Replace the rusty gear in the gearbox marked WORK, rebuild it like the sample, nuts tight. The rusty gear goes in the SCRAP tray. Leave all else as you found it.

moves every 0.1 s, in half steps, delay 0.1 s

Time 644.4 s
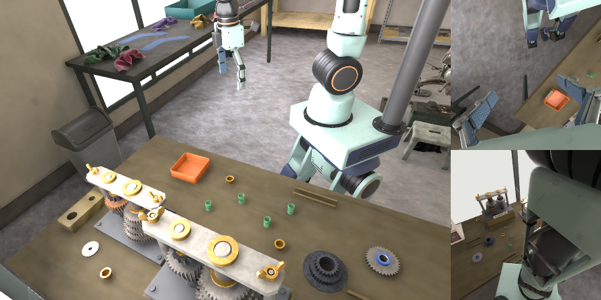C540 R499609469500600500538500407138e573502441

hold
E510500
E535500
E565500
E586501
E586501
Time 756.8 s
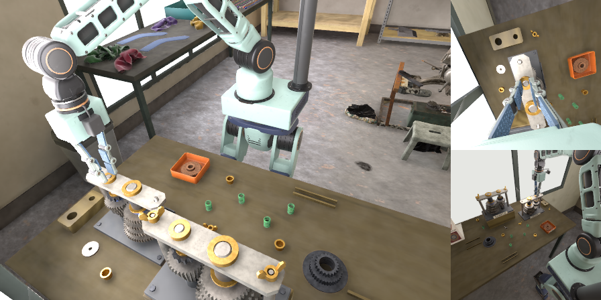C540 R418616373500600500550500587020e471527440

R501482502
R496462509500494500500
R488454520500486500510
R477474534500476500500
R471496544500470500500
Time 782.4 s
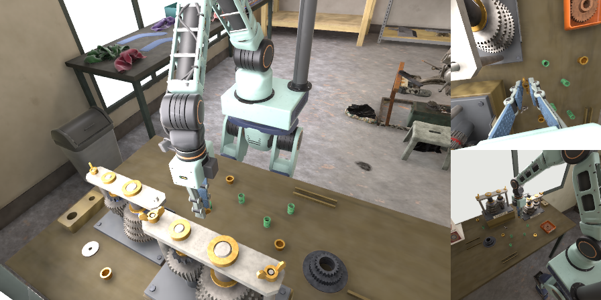C540 R474636360500600500537500593017e491519434

R457402486502508499500
R447414484502510499500
R432436481500512500500
R424458478500514500500
R436482481500512500500
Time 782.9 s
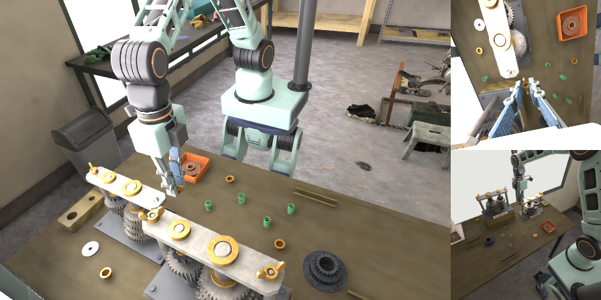C540 R459613356500600500546500589017e488520435

R457494486500508500500
R480500492
R494500496
hold
hold
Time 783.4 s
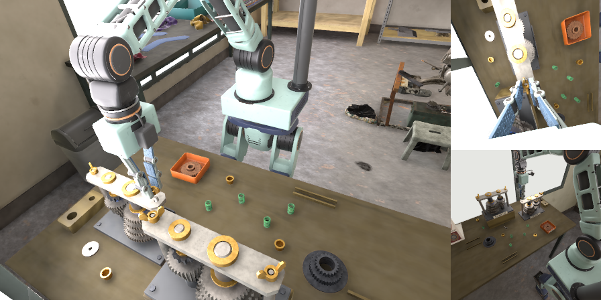C540 R451611354501600500550500587017e485523433

R501514502
R502526499
R502526499
R500520500
R501512502
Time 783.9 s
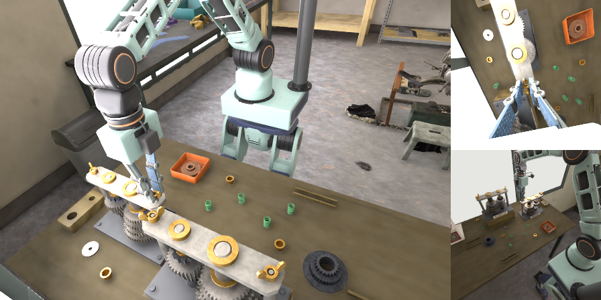C540 R452616353500600500550500587017e484524432

R500504500
hold
hold
R500504500500540500500
R500504500500580500500
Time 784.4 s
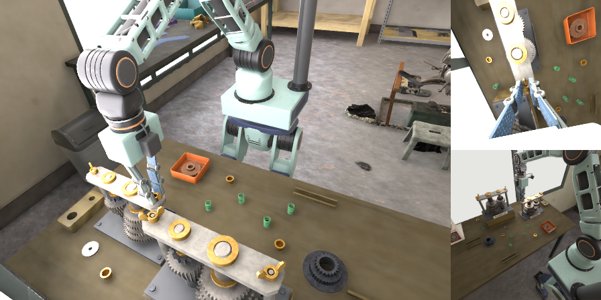C540 R451616354500600500559500580017e485524432

R500504500500596500500
R500504500500598500500
R500504500500598500500
R500504500502598499500
R500504500502598499500
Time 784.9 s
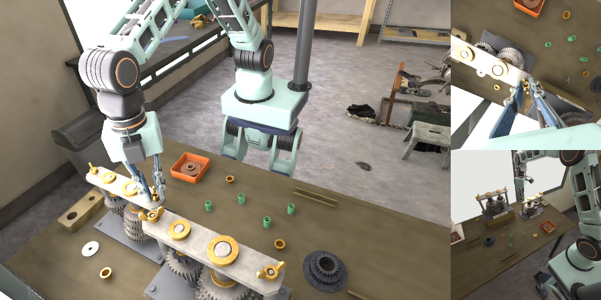C540 R452616354500600500600500504017e490523429

R499504498500598500500
R497504499500598500500
R497504499500598500500
R497504499500598500500
R497504499500600500500
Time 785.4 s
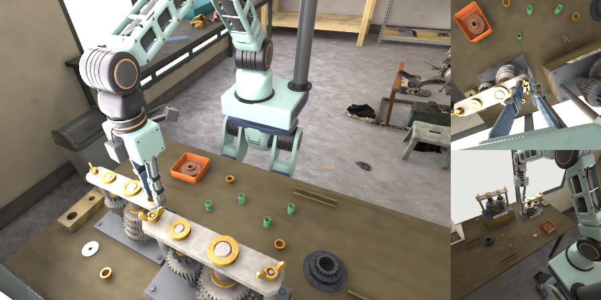C540 R452617354500600500565500424017e495523427

R497504499500598500500
R498504501500598500500
R498504501500598500500
R498504501500590500500
R496500502500558500500
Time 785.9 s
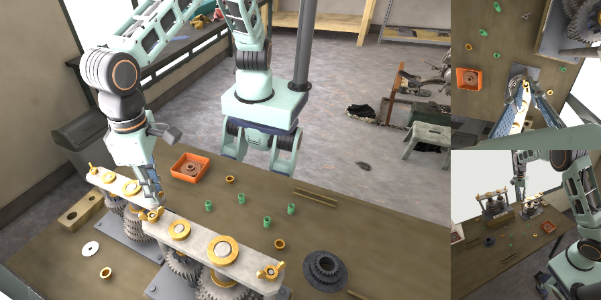C540 R452617353500600500482500402017e499524424

R496496502500522500500
hold
hold
R496494502500502500510
R496494502500502500508
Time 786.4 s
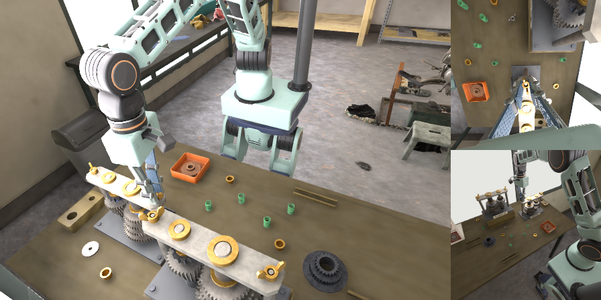C540 R452616353500600500473500404020e500524424

hold
hold
R502494499
R502478499
R503472505500500500475
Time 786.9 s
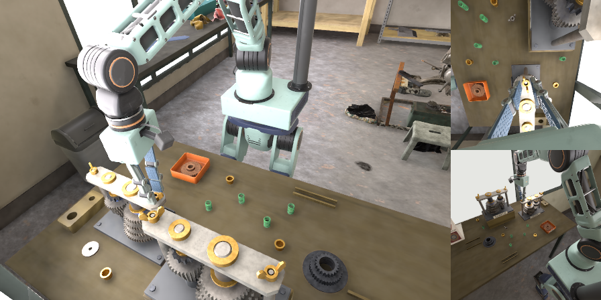C540 R452614354500600500472500404025e500523424

R506478517
R510490529
R513500534
R511512526
R504522512
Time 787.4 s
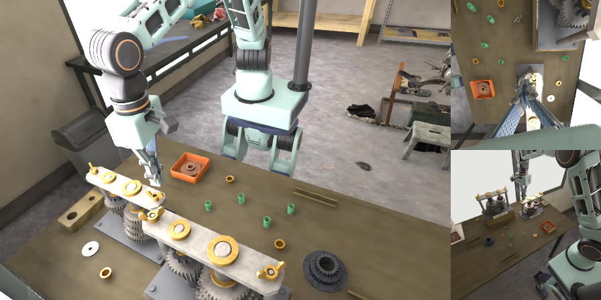C540 R454612360500600500472500404000e502519430

R509520491500492500500
R527512477500478500500
R529502465500468500500
R517500453500464500500
R492502450500466500500
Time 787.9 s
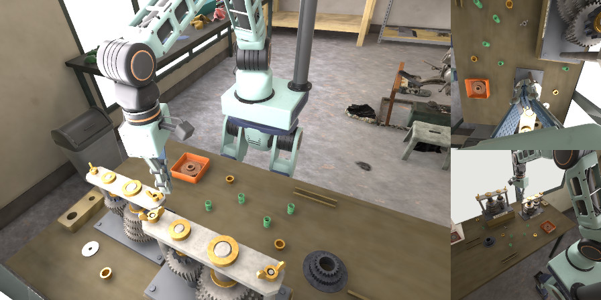C540 R459615353500600500493500400000e502521426

R474500453500466500500
R456500471500464500500
R447500489499464498500
R446500509498466501500
R456502529498466501500
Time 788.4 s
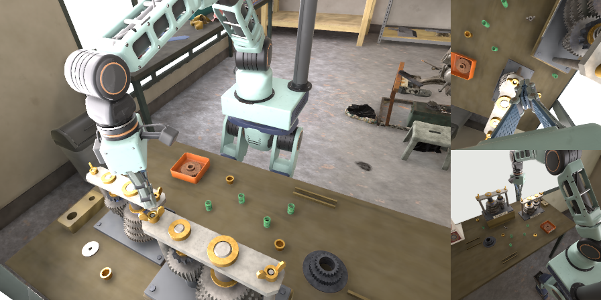C540 R448615347500600500526500403000e494529421

R474500545498466501500
R492500554500466500500
R515500551500466500500
R534500541501466502500
R547500525501464502500
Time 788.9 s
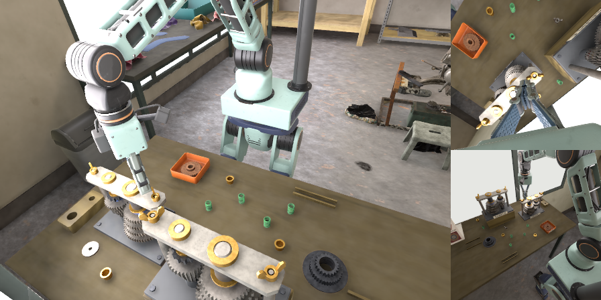C540 R447615359500600499555499416000e494520430

R556500505502464499500
R549500482502466499500
R540500464502466499500
R522500451500464500500
R499502446500466500500
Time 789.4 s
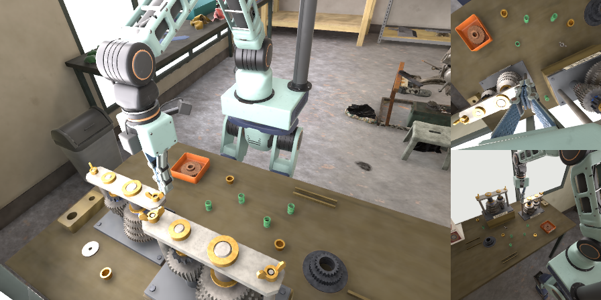C540 R459615354500600500579500439000e497520429

R478502453500466500500
R461502464499466498500
R451500483499466498500
R445500503498466501500
R452500525498466501500
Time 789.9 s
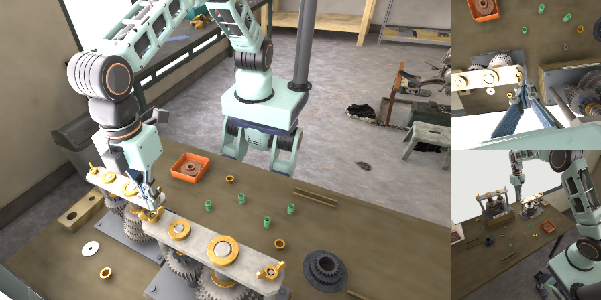C540 R449615347500600500595500468000e489528423

R466500542498466501500
R486500552500464500500
R507500553500464500500
R527500544501466502500
R545500531501466502500
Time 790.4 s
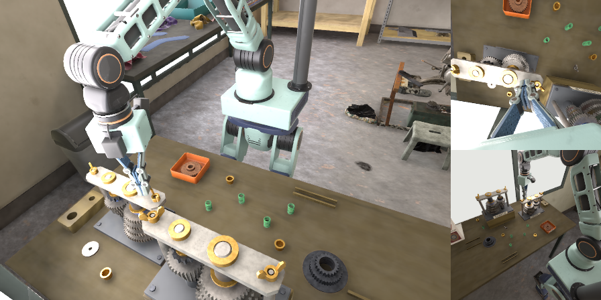C540 R447615359500600499600500500000e489521433

R553500511502466499500
R553500489502466499500
R543500469500466500500
R530500453500466500500
R507502447501464497500
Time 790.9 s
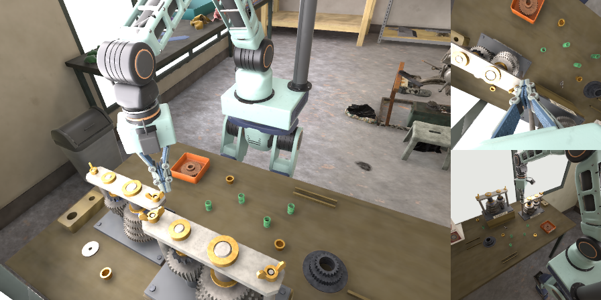C540 R459615355499600500595501532000e492520433

R484502447499464498500
R464502460500466500500
R451500475498466501500
R446500496498466501500
R451500518499466498500
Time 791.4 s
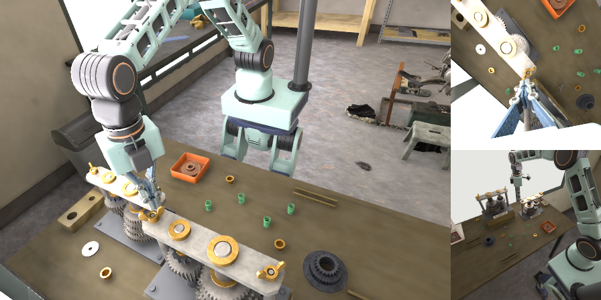C540 R450616347500600500579500562000e485528426

R463500537500466500500
R476500550498466501500
R501500551498464501500
R523500549500466500500
R539500536503466501500
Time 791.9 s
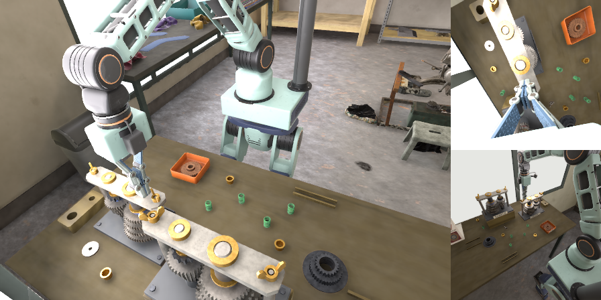C540 R447616358500600499555500584000e483522435

R549500517500466500500
R554500495500464500500
R548500475502466499500
R534500458502466499500
R512502449500466500500
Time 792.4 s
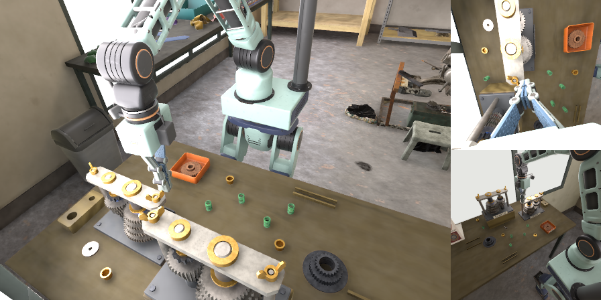C540 R458616356500600500525500597000e486521435

R491502448500466500500
R472500454500466500500
R457502473500464500500
R448502495498464501500
R456492507498466501500
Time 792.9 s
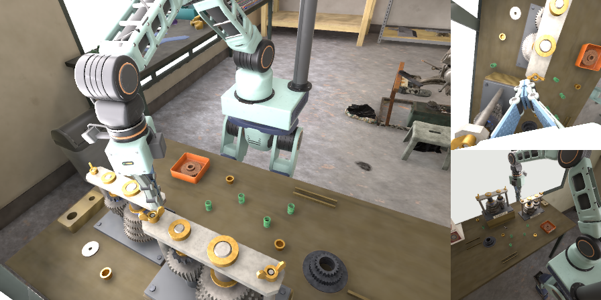C540 R451616347500600500492500600000e480529428

R479476504500466500500
R502472504500466500530
R513482516498466501500
R514492527498466501500
R514498531500466500500
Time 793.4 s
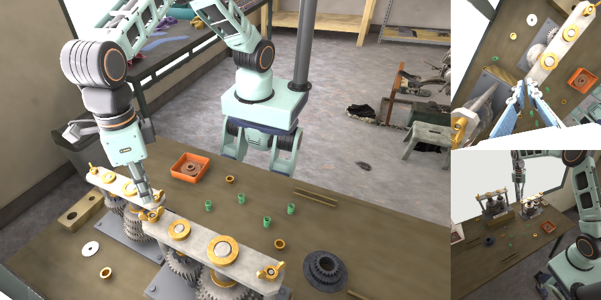C540 R450611351500600499460500592022e479526433

R512500523502474499500
R505500511500488500500
hold
hold
R500500500502500499500
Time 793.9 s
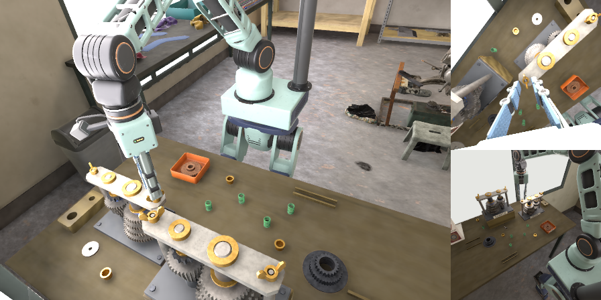C540 R452611354500600499450500586030e479524436

R500500500
R500500500500500500500
R500508500
R500522500
R500532500
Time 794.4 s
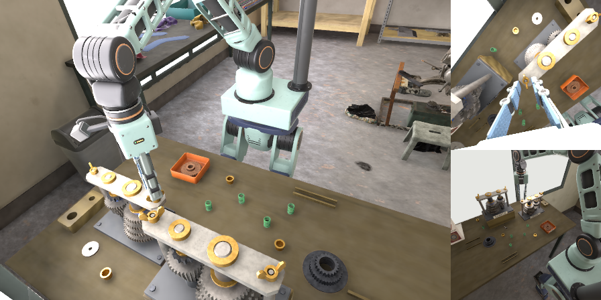C540 R452613354500600500450500586030e479525435

R500530500
R500520500
hold
R500502500
R500500500500500500470
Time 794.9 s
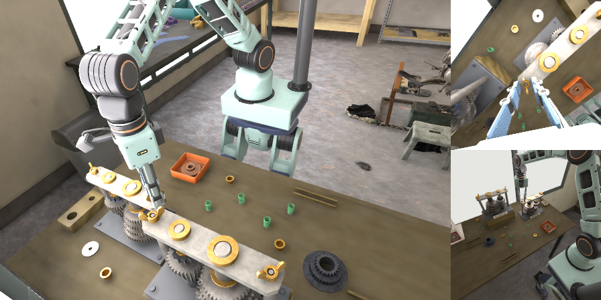C540 R452618353500600500450500586030e478526434

hold
hold
hold
hold
hold
